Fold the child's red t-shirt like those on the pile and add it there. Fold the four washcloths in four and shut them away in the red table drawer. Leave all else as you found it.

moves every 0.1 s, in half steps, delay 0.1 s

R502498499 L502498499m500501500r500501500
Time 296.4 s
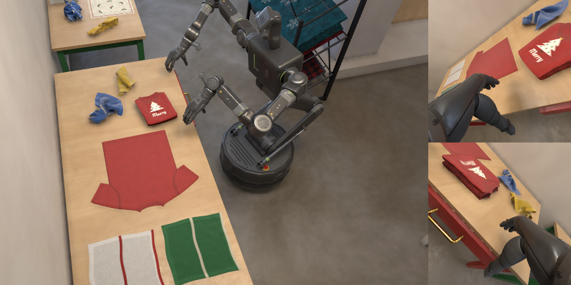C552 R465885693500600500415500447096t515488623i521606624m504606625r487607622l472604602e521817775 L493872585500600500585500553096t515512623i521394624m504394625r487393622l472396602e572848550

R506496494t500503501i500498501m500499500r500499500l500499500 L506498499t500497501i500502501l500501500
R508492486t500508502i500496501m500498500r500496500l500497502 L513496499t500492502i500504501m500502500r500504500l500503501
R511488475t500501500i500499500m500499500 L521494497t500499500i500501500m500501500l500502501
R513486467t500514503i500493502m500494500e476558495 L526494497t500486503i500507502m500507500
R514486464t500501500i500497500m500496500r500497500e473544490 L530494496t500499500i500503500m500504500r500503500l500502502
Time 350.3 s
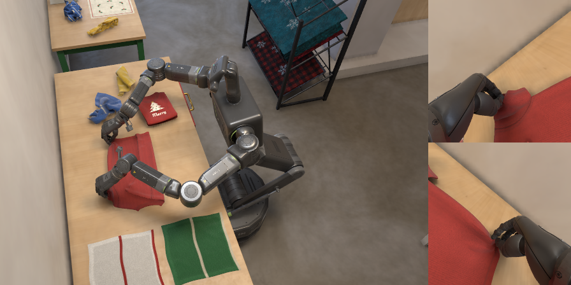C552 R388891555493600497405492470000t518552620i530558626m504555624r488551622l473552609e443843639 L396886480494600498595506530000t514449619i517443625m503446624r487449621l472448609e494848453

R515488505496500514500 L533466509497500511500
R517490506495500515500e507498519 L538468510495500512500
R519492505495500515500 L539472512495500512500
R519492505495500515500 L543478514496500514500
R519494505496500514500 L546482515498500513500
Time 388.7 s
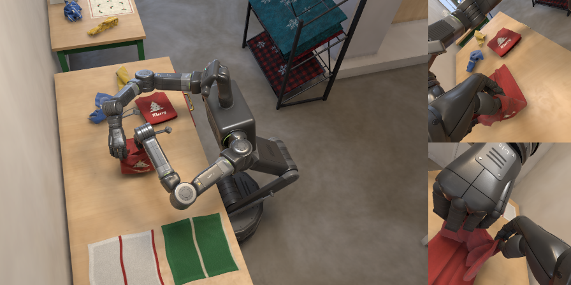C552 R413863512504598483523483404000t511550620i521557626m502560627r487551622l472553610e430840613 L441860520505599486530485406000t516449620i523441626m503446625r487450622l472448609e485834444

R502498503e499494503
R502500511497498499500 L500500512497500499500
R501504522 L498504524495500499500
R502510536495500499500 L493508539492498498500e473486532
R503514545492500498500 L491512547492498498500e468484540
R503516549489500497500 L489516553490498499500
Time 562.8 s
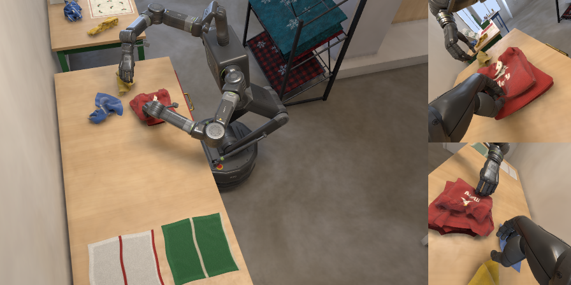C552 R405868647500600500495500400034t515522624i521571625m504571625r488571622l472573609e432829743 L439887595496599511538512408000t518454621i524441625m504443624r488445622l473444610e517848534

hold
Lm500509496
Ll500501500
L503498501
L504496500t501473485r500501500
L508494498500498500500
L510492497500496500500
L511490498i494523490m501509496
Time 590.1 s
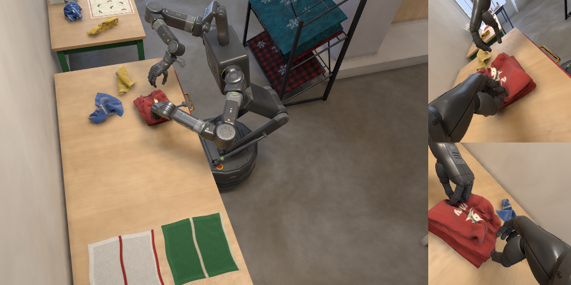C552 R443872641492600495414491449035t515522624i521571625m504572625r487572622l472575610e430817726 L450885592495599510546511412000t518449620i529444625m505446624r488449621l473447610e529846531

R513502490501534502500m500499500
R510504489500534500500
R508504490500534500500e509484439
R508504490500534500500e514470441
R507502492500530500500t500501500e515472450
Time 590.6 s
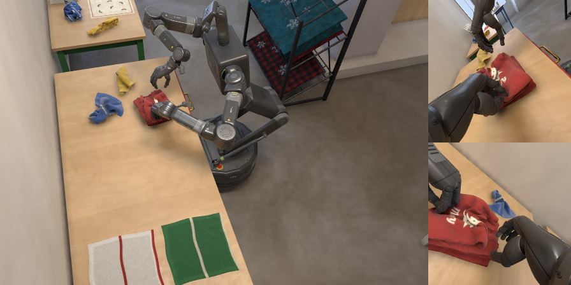C552 R445873638491600498403491479034t515522624i521571625m504571625r487572622l472574610e432812707 L450885592495599510546511412000t518449620i529444625m505446624r488449621l473447610e529846531

R507506492500524500500
R503510494500514500500
R503516494
R503520494
R504524495
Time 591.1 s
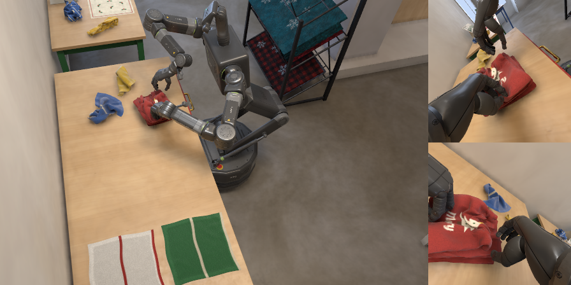C552 R446875635491600499401491493033t515523624i521571625m504571625r487572622l472574610e433812701 L450885592495599510546511412000t518449620i529444625m505446624r488449621l473447610e529846531

R504528495
R504530495
R502526496
R502518499
R501508502
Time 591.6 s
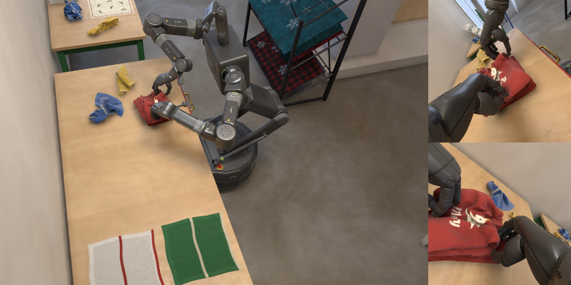C552 R447883634491600500401491493033t515523624i521571625m504571625r487572622l472574610e432817698 L450885592495599510546511412000t518449620i529444625m505446624r488449621l473447610e529846531

hold
hold
hold
hold
R501498502
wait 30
Rt500501500i500499500r500496500l501496500
Rt500509498i500495499m500498499r500493500l501493500
Rt500501500i500499500m500500501r500497500l500497500
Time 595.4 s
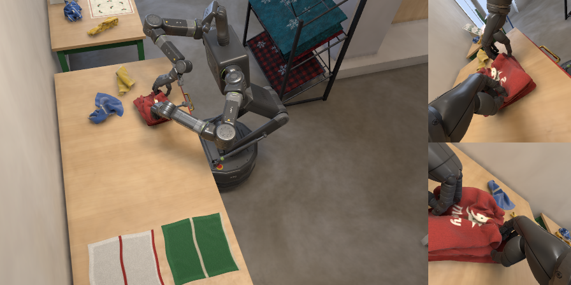C552 R447884634491600499401491493030t515525624i521569625m504570625r487568622l473570610e432817698 L450885592495599510546511412000t518449620i529444625m505446624r488449621l473447610e529846531

Rt500509498i500495499m500497500r500496500l500496500
Rt500497501i500500501m500500501r500501500l500500499
Rt500499500i500499500m500499499r500499500l500499500
Rt501511498i500494499m500496499r500497500l500497500
Rt500499501i500499500m500499500r500499500l500501500
Rt501509498i500495499m500497500r500497500l500497500
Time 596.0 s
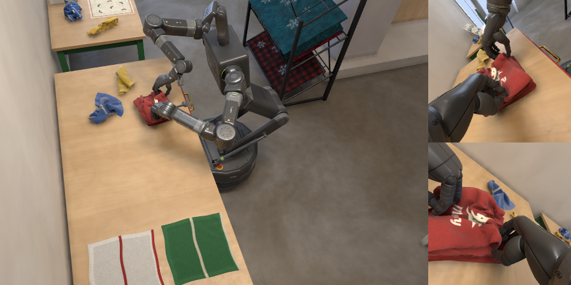C552 R447884634491600499401491493018t516533623i521564625m504567625r487565622l472566609e432817698 L450885592495599510546511412000t518449620i529444625m505446624r488449621l473447610e529846531

Rt499494502i500503501m500499501r500502500l500502500
Rt499498501i500500501m500497500r501500500l500499500
Rt500503499i500498499m500499499r500497500l500496500
Rt500499500i500499500m500498500r500499500l500499500
Rt500499500
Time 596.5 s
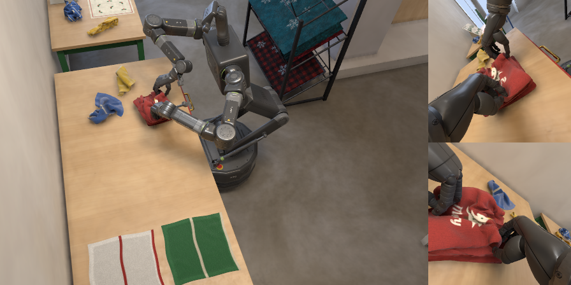C552 R447884634491600499401491493016t515532624i521563625m504564625r488563622l472564609e432817698 L450885592495599510546511412000t518449620i529444625m505446624r488449621l473447610e529846531

Rt500499501i500499501m500497501r500499500l501500500
Rt501509498i500495499m500498499r500496500l500496500
Rt502523492i500488496m500495498r500495500l500495500
Rt499500500i500499500m500499500r500499500l500499500
Rt500503499i500497499m500498499r500496500l500496500
Rt501509497i499493498m500496499
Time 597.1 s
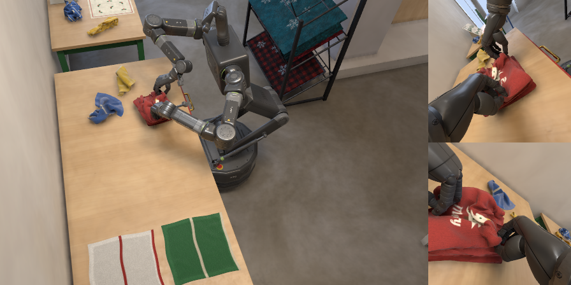C552 R447884634491600499401491493005t515539622i521559625m504560625r488560622l472562609e432817698 L450885592495599510546511412000t518449620i529444625m505446624r488449621l473447610e529846531

Rt502519492i499489496m500494498r500496500
Rt502519492i499488496m500494499
Rt504525487i499483493m500494498r500498500l500498500
Rt504527485i500482492m501494497r500498500
Rt504528484i500480492m501493497r500498500l500497500
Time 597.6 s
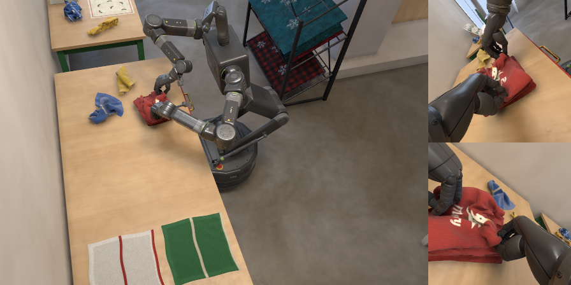C552 R447884634491600499401491493000t515542622i519558625m504555623r488555622l472557609e432817698 L450885592495599510546511412000t518449620i529444625m505446624r488449621l473447610e529846531

Rt504528484r500498500
Rt504528485
Rt504529484i499479491m500493497r500498500l501499500
Ri499478491l500499500
Rt505529484
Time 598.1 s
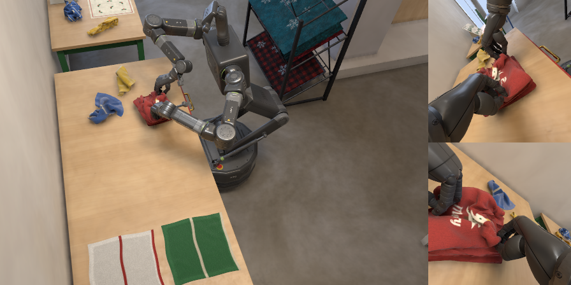C552 R447884634491600499401491493000t515543622i519558625m505554623r488552622l472554609e432817698 L450885592495599510546511412000t518449620i529444625m505446624r488449621l473447610e529846531

Rl500499500
Rt505529484i499477490m500493497r500499500l500499500
Rt504529484m500492497
Rr500499500l500499500
Ri496476489m501494498r500499500l500498500
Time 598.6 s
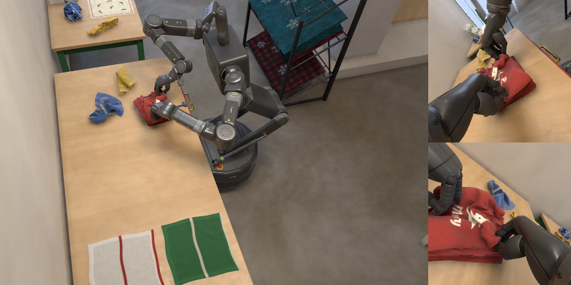C552 R447884634491600499401491493000t514549620i524558626m504550622r488551622l472553609e432817698 L450885592495599510546511412000t518449620i529444625m505446624r488449621l473447610e529846531

Rr500498500
Rt506524486i496475489
hold
R501494502502498499500m501494497
R502490503504496495500t507525485
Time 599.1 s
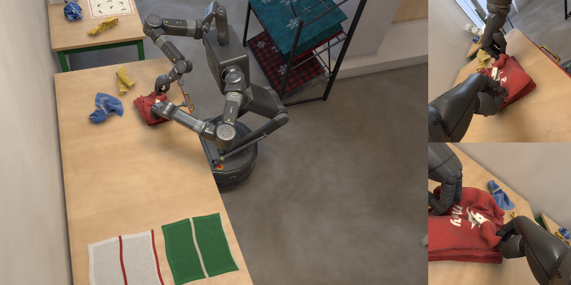C552 R447884634491600500401491493000t513550620i522559626m504550623r488549622l472551609e432817698 L450885592495599510546511412000t518449620i529444625m505446624r488449621l473447610e529846531

R500486504508492493500
R499484505513488490500
R497486506515486489500
R498490508516488491500
R500496507518488494500
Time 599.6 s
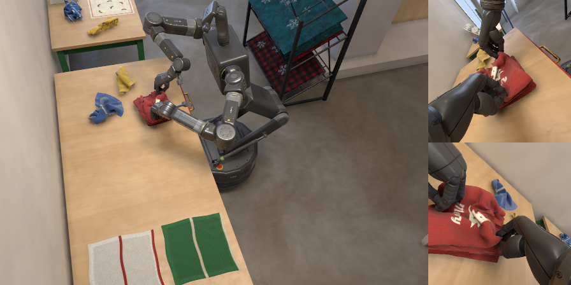C552 R447881635498600508401499484000t513550620i522559626m504550623r488549622l472551609e432815701 L450885592495599510546511412000t518449620i529444625m505446624r488449621l473447610e529846531

R501498509520486498500
R501498509521486500500
R502498511521486500500
R502498511520486498500e507486489
R503498512520488498500
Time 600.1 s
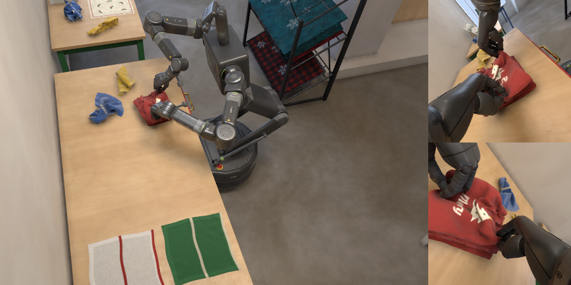C552 R447881637498597525404505473000t513550620i522559626m504550623r488549622l472551609e433813698 L450885592495599510546511412000t518449620i529444625m505446624r488449621l473447610e529846531

R502498511516490500500
R501500509513492499500
R500500507507494500500
R500498504
hold
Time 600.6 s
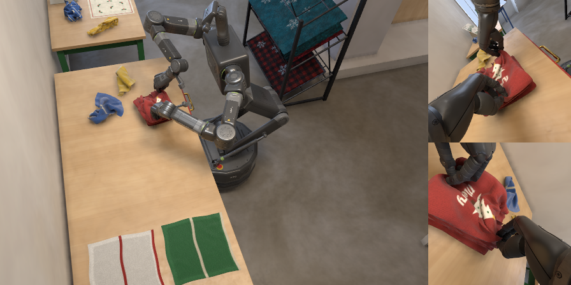C552 R446881639496594535406509467000t513550620i522559626m504550623r488549622l472551609e434812697 L450885592495599510546511412000t518449620i529444625m505446624r488449621l473447610e529846531

R502498503500500500500
hold
R501498502
hold
R501496502503498501500
R502494503505496501500
R501490506511492503500
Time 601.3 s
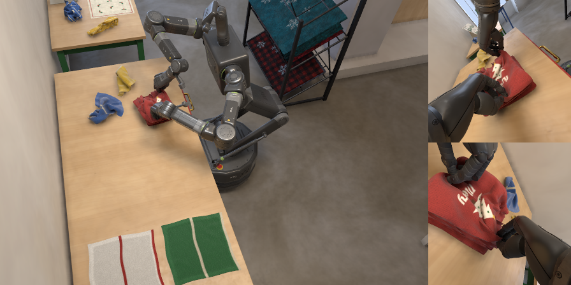C552 R447880639495593537406509466000t513550620i522559626m504550623r488549622l472551609e434811696 L450885592495599510546511412000t518449620i529444625m505446624r488449621l473447610e529846531

R502488508514490504500
R502490508516488504500
R504492507517486506500
R502494508519486505500
R502496508519488505500e515478478
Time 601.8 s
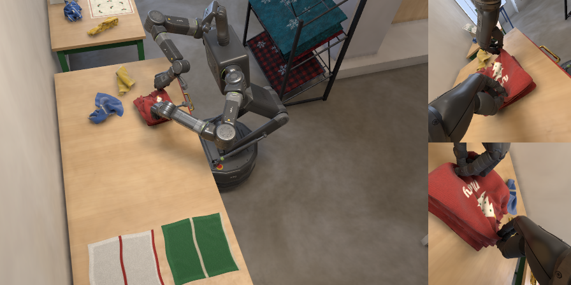C552 R447878641488587548410511458000t513550620i522559627m504550623r488549622l472551609e436809693 L450885592495599510546511412000t518449620i529444625m505446624r488449621l473447610e529846531

R502498508519488505500e521468476
R502500508518488503500e524466474
R502500508518488503500e516482479
R502500508518488503500e504504484
R502502508515490503500e495524487
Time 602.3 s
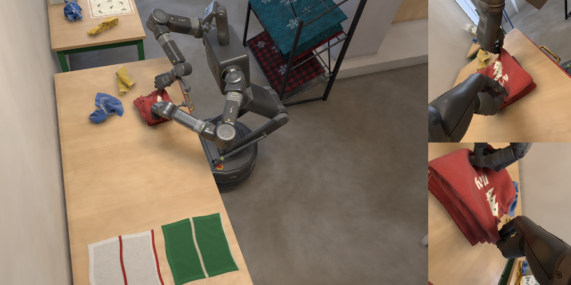C552 R447878643479577560414515451000t513550620i522559627m504550623r488549622l472551609e440804688 L450885592495599510546511412000t518449620i529444625m505446624r488449621l473447610e529846531

R501498506513492502500e495522491
R503498505508496502500
hold
R502498503
hold
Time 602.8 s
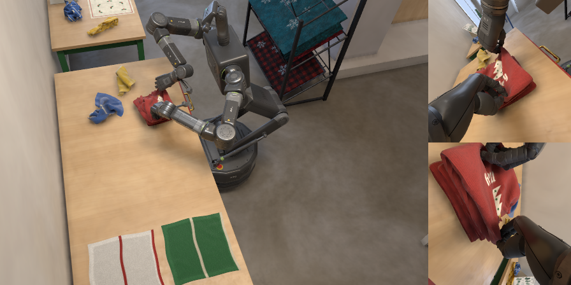C552 R447878644476573564416517449000t513550620i522559627m504550623r488549622l472551609e439806686 L450885592495599510546511412000t518449620i529444625m505446624r488449621l473447610e529846531

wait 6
R503500505
R504504507
R505506509
R503508510
R502510508
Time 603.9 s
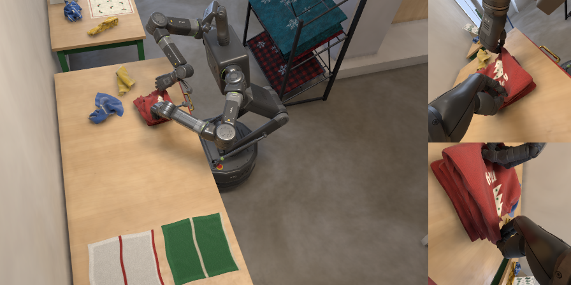C552 R447879644476573564416517449000t513550620i522559627m504550623r488549622l472551609e439807687 L450885592495599510546511412000t518449620i529444625m505446624r488449621l473447610e529846531

R499510505
R496510500
R493508500
R493508500
R491506501
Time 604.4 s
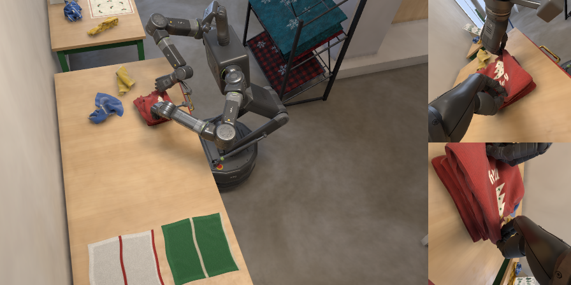C552 R446882645476573564416517449000t513550620i522559627m504550623r488549622l472551609e438809687 L450885592495599510546511412000t518449620i529444625m505446624r488449621l473447610e529846531

hold
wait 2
Rt506524486
Rt505517492i498479492m500497499r500502500l500502500
Rt503500500i499490496m500502501r500506500l500505500
Rt502488504i499497499m500506502r500508500l501506500
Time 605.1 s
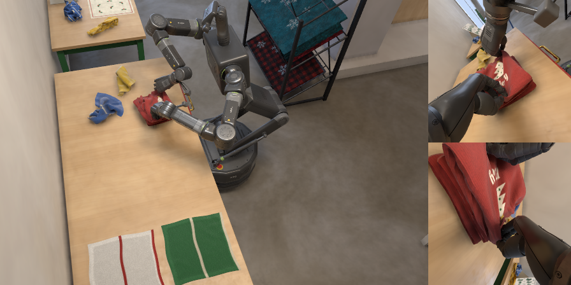C552 R445883644476573564416517449000t514550620i523559627m504551623r488550622l472552609e438809687 L450885592495599510546511412000t518449620i529444625m505446624r488449621l473447610e529846531

Rt501486504i498498499m500507502r500507500l501505500
Rt501485504i498497498m500507502l500504500
Rt501489502i499499498m500506501r500503500l500504500
R502496503t500495501i499502499m500507501r500503500l500505500
Rt500499500
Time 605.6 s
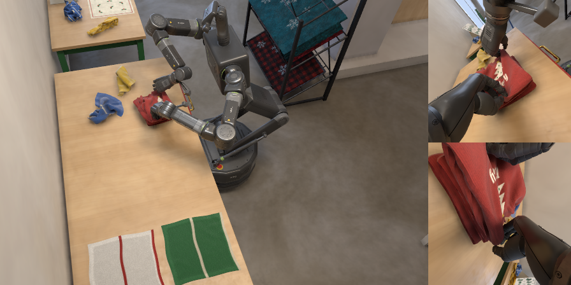C552 R445883645476573564416517449012t515532625i521558625m504560626r488559622l473561609e438809687 L450885592495599510546511412000t518449620i529444625m505446624r488449621l473447610e529846531

Rt500502499m500504500l500502500
Rt500500499i500503500m500504500r500503500l500503500
Ri500503500m500504500r500503500
Rt500497500i500505500m500504500r500504500l500503500
R499496503t500496500i500505500m500505499r500504500l500504500
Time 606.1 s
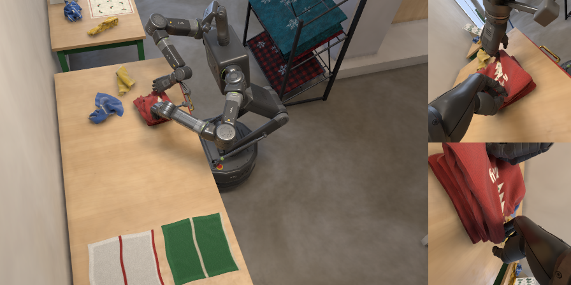C552 R445883645476573564416517449018t515532624i520564625m504566626r488563622l473565609e438809687 L450885592495599510546511412000t518449620i529444625m505446624r488449621l473447610e529846531

Ri500504500l500503500
Rm500502500
Ri501501500m500499500
hold
Ri501500500m500498500
Ri500499500m500497500
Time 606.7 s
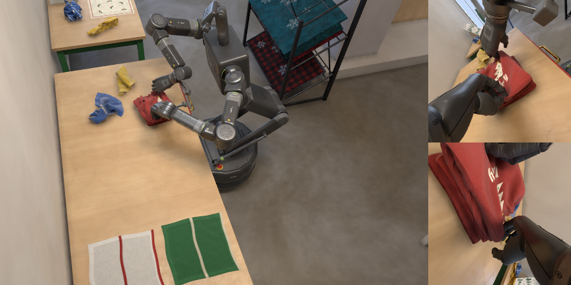C552 R445882645476573564416517449025t515529624i521568625m504569625r488566622l473568609e438809687 L450885592495599510546511412000t518449620i529444625m505446624r488449621l473447610e529846531

R502494503497498499500t500504499m501500500r500498500l500498500
R502484503492498498500t500499500m500499500r500501500l500501500
R501472502484496496500t500498500
R498462501477496493500r500502500
R497460502473494493500t500497500i500501500m500501500r500502500l500502500
